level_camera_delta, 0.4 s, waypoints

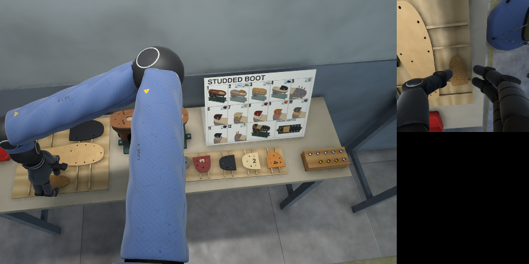R -504 1040 332, -9 100 -2, -4 -2 -100, 43, tips 0 -34 176, 15 32 178, -15 32 178. Base. Camera 1898, 2 89 46, 100 -2 0

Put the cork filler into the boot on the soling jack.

R463520508503478501501t500500500i500500500m500500500 B500500500
